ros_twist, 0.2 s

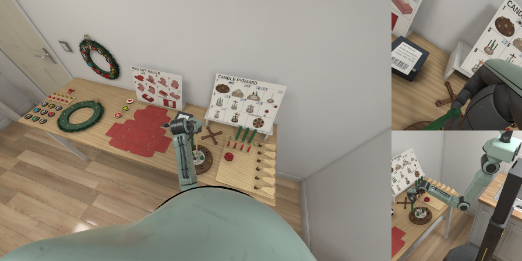R 589 200 199, 2 -1 -100, 98 -18 2, 5, tips 20 39 148, 22 73 150, 8 54 76, -13 52 68. Base. Camera 100 23 936, 57 18 -80, 30 -95 0

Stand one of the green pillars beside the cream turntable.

twist: {linear: {x: 0.003, y: 0.006, z: -0.009}, angular: {x: 0.00, y: 0.00, z: 0.00}}
gripper: {position: 0.000}
thumb: {thumb_x: 0.000, thumb_y: 0.000, thumb_z: 0.000}
index: {index_x: 0.000, index_y: 0.000, index_z: 0.000}
middle: {middle_x: 0.000, middle_y: 0.000, middle_z: 0.000}
ring: {ring_x: 0.000, ring_y: 0.000, ring_z: 0.000}
cmd_vel: {linear: {x: 0.000, y: 0.000}, angular: {z: 0.00}}
